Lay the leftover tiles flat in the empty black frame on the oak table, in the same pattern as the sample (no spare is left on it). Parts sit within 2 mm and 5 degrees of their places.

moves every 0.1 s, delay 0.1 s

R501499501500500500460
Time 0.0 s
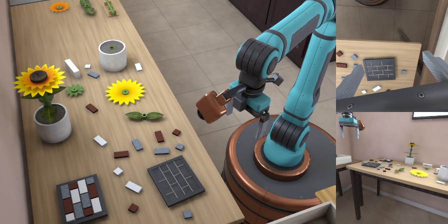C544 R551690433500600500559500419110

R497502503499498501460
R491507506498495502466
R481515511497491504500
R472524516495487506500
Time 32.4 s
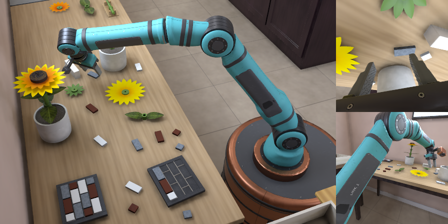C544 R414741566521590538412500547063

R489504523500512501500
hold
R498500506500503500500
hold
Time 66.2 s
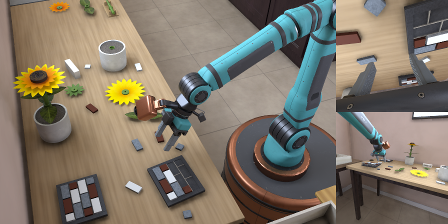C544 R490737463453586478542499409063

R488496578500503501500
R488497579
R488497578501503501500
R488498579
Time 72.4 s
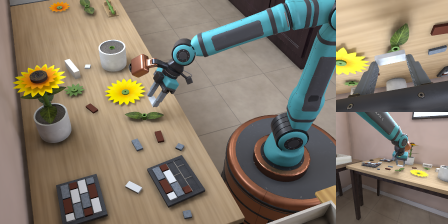C544 R482736505448583480537500407052

R520499425499497500500
R520499425499497500500
R519500425
R519500425500497500500
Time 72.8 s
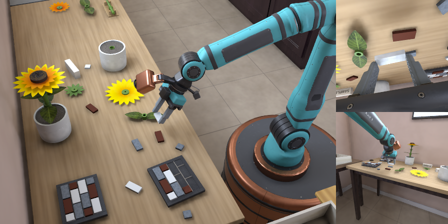C544 R488736483449583478540500408052

R519501425500497500500
R519502425499497500500
R519504426499497500500
R518506431
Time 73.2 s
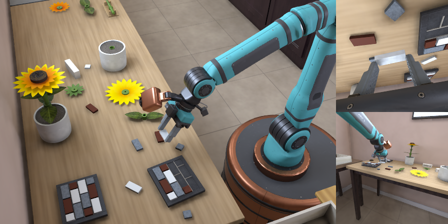C544 R494737460449583477542501409052

R516509439499498500500
R512513453499498500500
R508517467
R505518482
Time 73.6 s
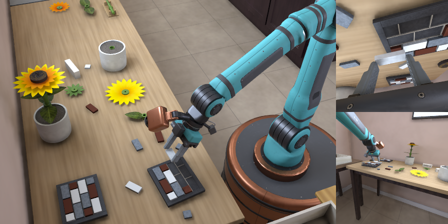C544 R499741441450583476544500410052

R503516492
hold
R501505499
hold
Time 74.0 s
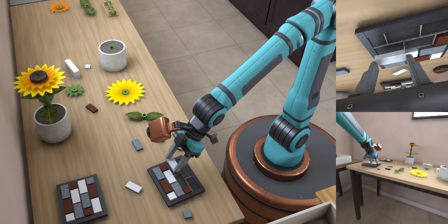C544 R500745439450583475544500410052

hold
hold
hold
R501503501
R501507501
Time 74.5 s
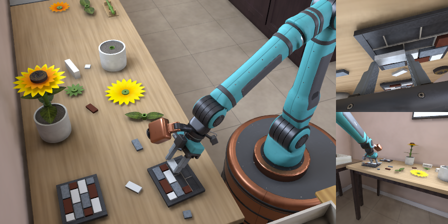C544 R500745439450583475544500410052

R501508501
R500507501
R500505501
R500503501
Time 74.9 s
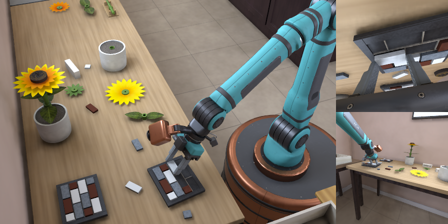C544 R500748439450583475544500410052

R500502500
hold
hold
R501499500
hold
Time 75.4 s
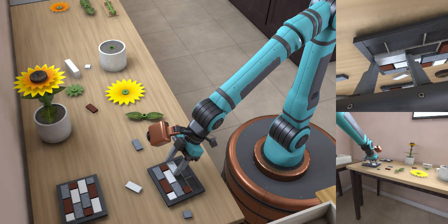C544 R499749439450583475544500410052

hold
R501499501500500500508
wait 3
R501495500
R501489500
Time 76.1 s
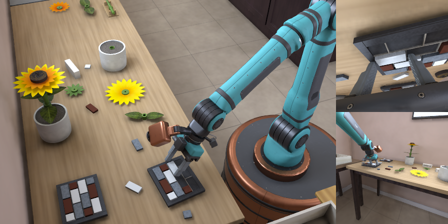C544 R500749439450583475544500410060

R497481505500500500504
R490474514
R478474527
R467479540
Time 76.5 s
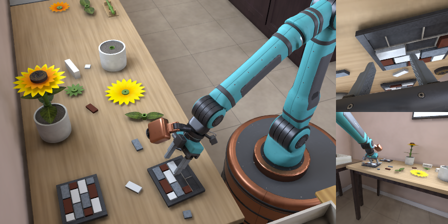C544 R497743442450583475544500410064

R458486550
R454493556
R454497557
R457500554
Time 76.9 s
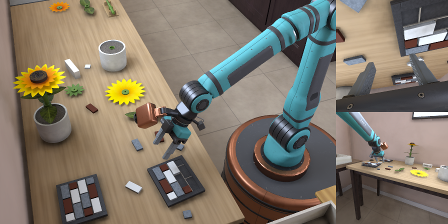C544 R486740455451583475545500411064

R463503546
R470505537
R480505526
R489504516
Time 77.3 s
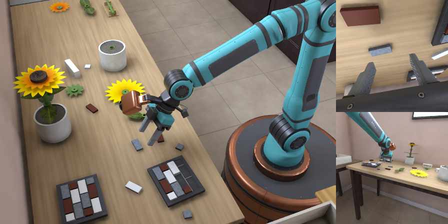C544 R474741469451583475545499411064

hold
hold
hold
hold
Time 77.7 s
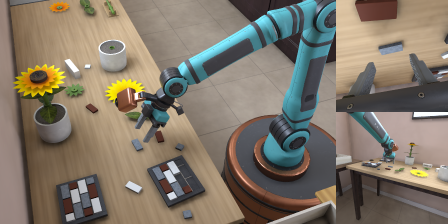C544 R472742471450583475544500410064

R496507497
R491515494
R487522492
R486523492
R488519494
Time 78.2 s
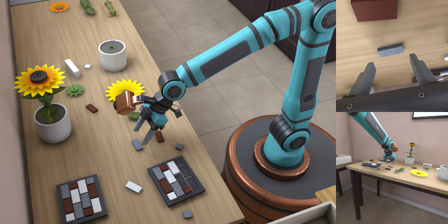C544 R469746470450583475544500410064

R492514496
R495508498
hold
hold
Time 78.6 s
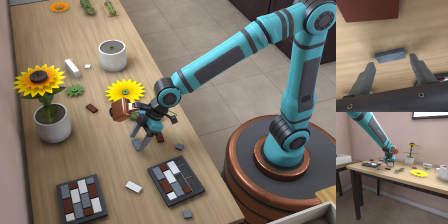C544 R466751468450583475544500410064

R501499500500500500487
hold
hold
R501498500500500500497
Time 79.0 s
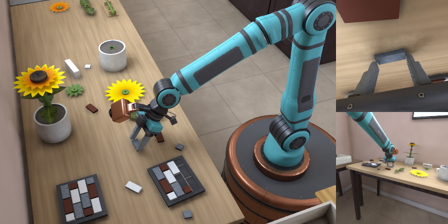C544 R466751468450583475544500410052

hold
R501493500
R502487499500500500496
R506478495500500500509
R512471488
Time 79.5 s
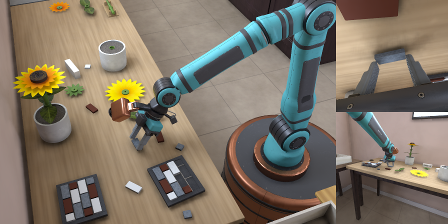C544 R467749468451583475544500410052

R522468476
R533471465
R542477455
R548485450
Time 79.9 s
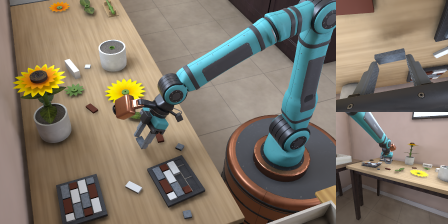C544 R474740460450583476544500410052

R550491447
R550495447
R550498447
R550500447
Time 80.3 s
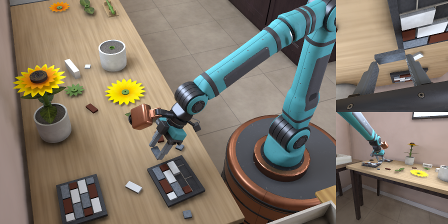C544 R489738444450583476544500410052

R547503451
R542505456
R533509466
R524513475
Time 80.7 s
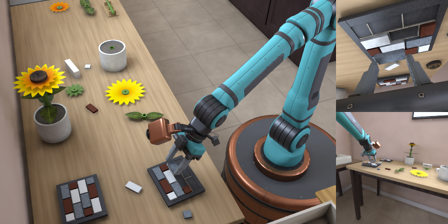C544 R502740430450583476544500410052

R514514486
R507513493
R503509498
hold
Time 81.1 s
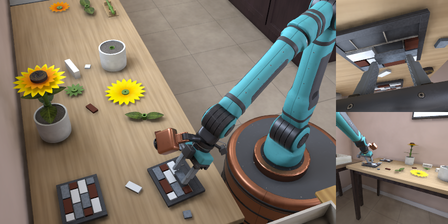C544 R506744427450583475544500410052

hold
hold
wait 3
R500502501502500497500
R500505501503500494500
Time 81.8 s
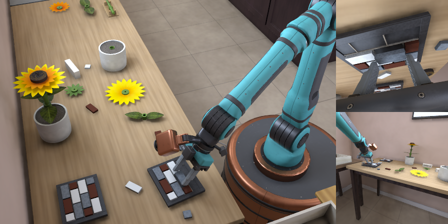C544 R506745427450583475544500410052

R500507501503500493500
R500507500
R500504500
R500502500501500500500
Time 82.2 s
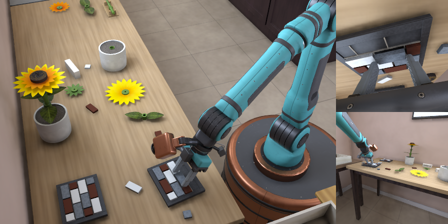C544 R506747427456587478544500410052

hold
R500500500
hold
hold
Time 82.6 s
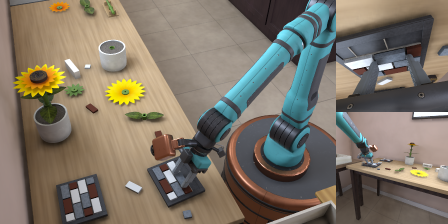C544 R505748427456587478544501410052

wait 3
R501499501500500500510
R500499501500500500507
hold
hold
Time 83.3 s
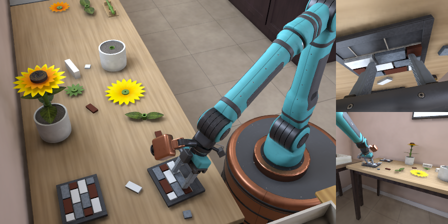C544 R505748427456587478544500410059

R500496500
R501490500
R496483500500498500504
R487477501499494501500
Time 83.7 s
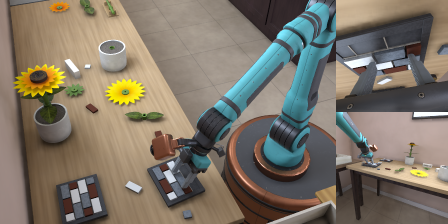C544 R505745426456587478545500411063

R475478501499488502500
R464483501498483502500
R457488501498479503500
R453493501498478503500
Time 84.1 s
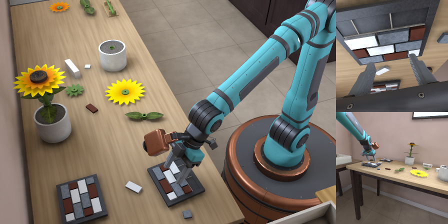C544 R495740426459586470560500420063

R452496501498477503500
R452498501498477503500
R454501501497478502500
R457502501497480502500
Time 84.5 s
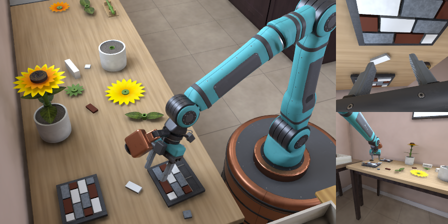C544 R482740426465585460575500434063

R463503501497482502500
R471505501498485502500
R479504501
R489503501499494501500
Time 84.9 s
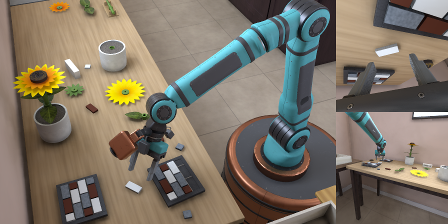C544 R472742426471583453585500447063

hold
hold
hold
hold
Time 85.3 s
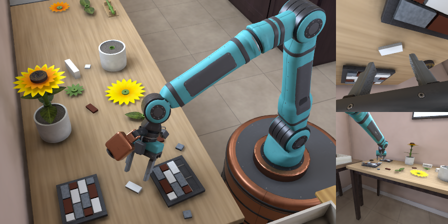C544 R470742427471583451586500449063

R498507495
R495515491
R492522487
R492524486
R494520488
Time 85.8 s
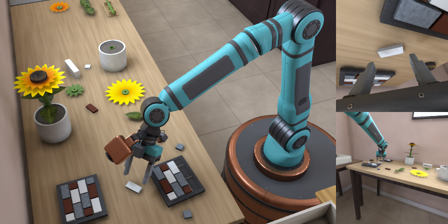C544 R469747424471583451586500449063

R496514491
R498507495
hold
hold
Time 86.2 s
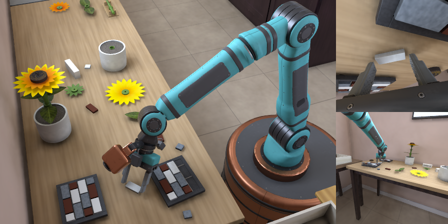C544 R467751421471583452586500449063

R500499500500500500487
hold
hold
R501499500
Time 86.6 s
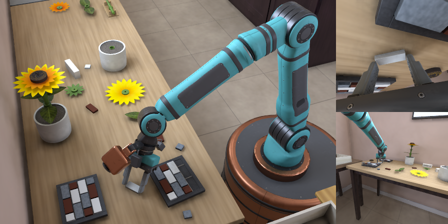C544 R467752421472583452586500449052

R501498500
R501494500
R502487500
R508477501500503500500
R517469501500506500500
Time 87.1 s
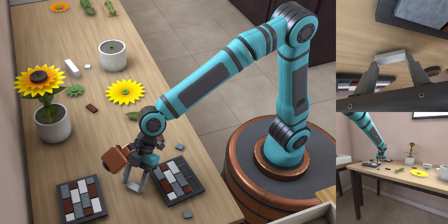C544 R467749421471583452586500449052

R534468502500512500500
R551470502500517501500
R565479502500521501500
R572485502500523501500
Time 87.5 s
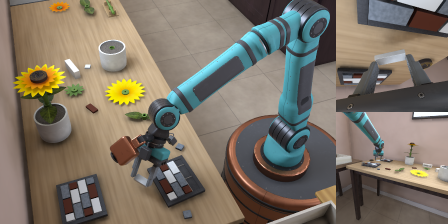C544 R479741422464583456578500437052

R575493503500524500500
R574497503500524500500
R570501504500523500500
R563504503500521500500
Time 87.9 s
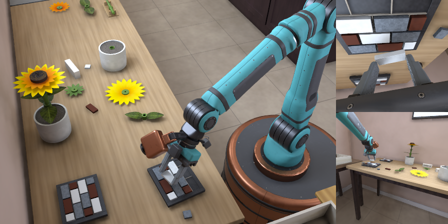C544 R501739423455583467560501420052

R550509503500517500500
R536513502500513500500
R521514502
R511514501500505499500
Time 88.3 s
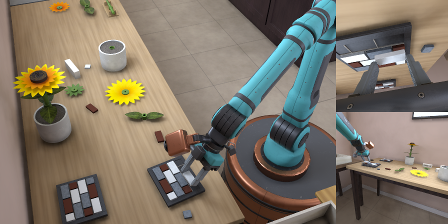C544 R514743423450582474547501411052

R505509501
hold
hold
hold
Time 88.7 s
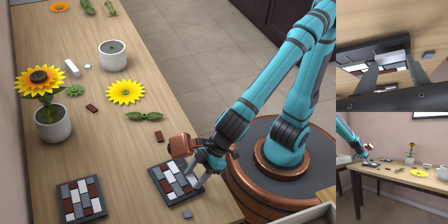C544 R515745424450583475545500410052

hold
R500503501
R500506501
R500508501
R500507501
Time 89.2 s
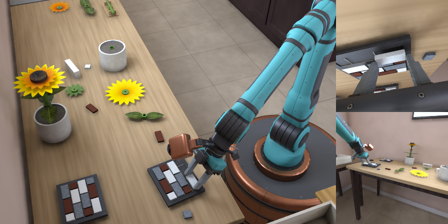C544 R515747424450583475545500410052

R500505501
R500503500
R500502500
hold
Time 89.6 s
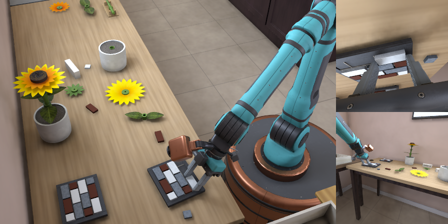C544 R515748424450583475545500410052

hold
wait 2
R501499501500500500508
hold
hold
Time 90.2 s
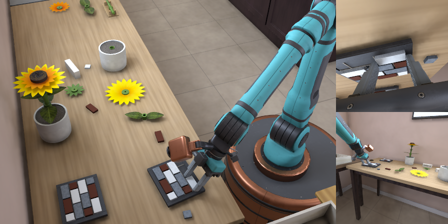C544 R515749424450583475545500410060

hold
R500498500
R500493500
R500486499500501500476
R501479491500503500500
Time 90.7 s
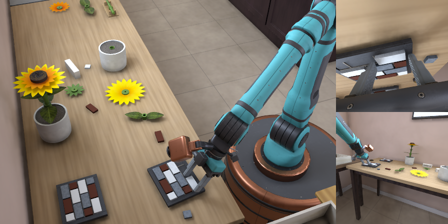C544 R515747423450583476544500410050

R501475480500506500500
R502479464500510500500
R502486452500513500500
R502493447500515500500
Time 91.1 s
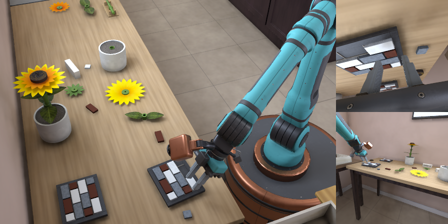C544 R516741415448583480537500407036

R502498449500514500500
R501501457500512500500
R501504467500509500500
R501504479499506500500
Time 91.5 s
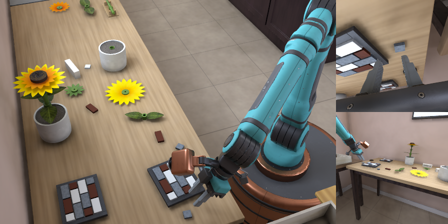C544 R516742401446583487524501403036

hold
hold
hold
R500498501500500500500
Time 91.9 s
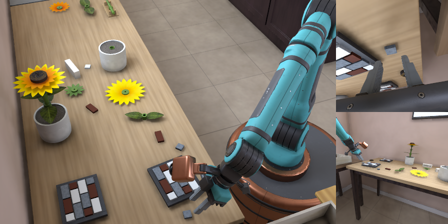C544 R516742398446583488521500402036

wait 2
R495507500
R489515499
R485522498
R484523497
R487519498
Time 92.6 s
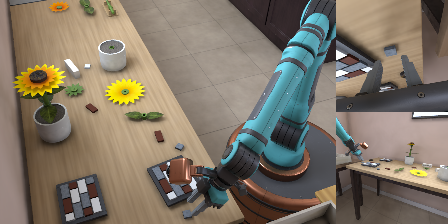C544 R513747398446583488521500402036

R490514499
R494508500
hold
hold
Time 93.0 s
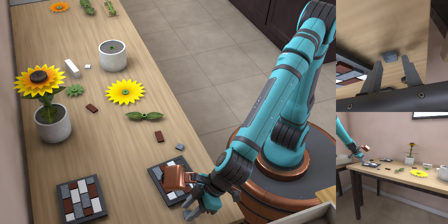C544 R510751397446583488521500402036

R500499501500500500486
hold
hold
hold
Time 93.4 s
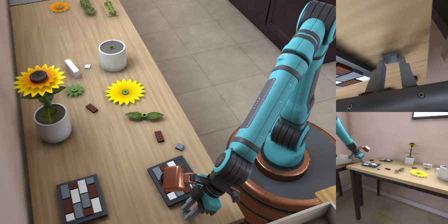C544 R510752397446583488521500402024

hold
R501494501
R501487502
R500477508500499500500
R499469517500497500500
R497467534500495500500
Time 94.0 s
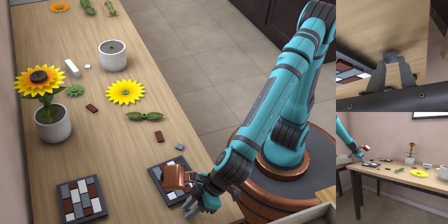C544 R510748398446583488522500402024

R495470551500493500500
R494478565500491500500
R493486573500490500500
R493493576500490500500
